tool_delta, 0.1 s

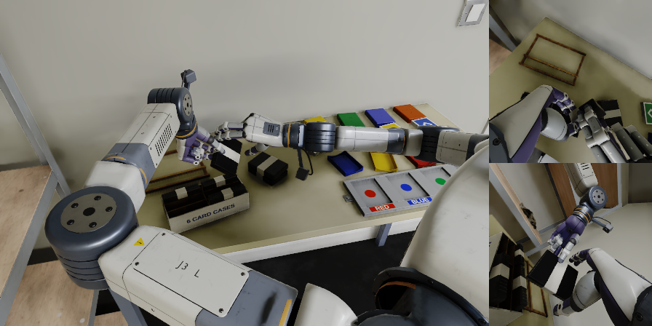R -44 500 696, -69 59 42, -70 -69 -18, 91, tips 15 -6 124, 24 100 125, 6 100 126, -10 42 58, -22 41 52. L -90 502 666, 70 69 19, 69 -58 -43, 17, tips 15 -30 124, 24 -62 125, 6 -62 125, -10 -43 56, -22 -42 50. Base. Camera 671, -2 63 78, 100 3 0

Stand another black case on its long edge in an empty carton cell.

R496491481504505494505t500493499i500504500m500507500r500499503l501498506 L491496494507493508485t501486496i499506498m500506497r500500500l501501500 B500500500
